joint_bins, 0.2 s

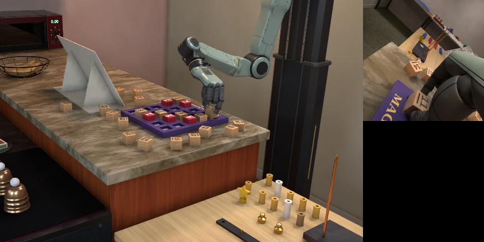R joints 12 8 105 50 -109 -84, 499 73 58, 10 16 -98, 1 99 16, 18, tips 20 30 149, 20 81 150, 8 53 78, -13 51 69. Torso joints 806. Base. Camera 1623 1278 585, -59 -73 -33, -78 62 4

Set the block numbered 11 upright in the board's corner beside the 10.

129 128 127 128 129 126 7 128 128 128 128 128 128 128 128 128 128 128 128 128 128 128 128
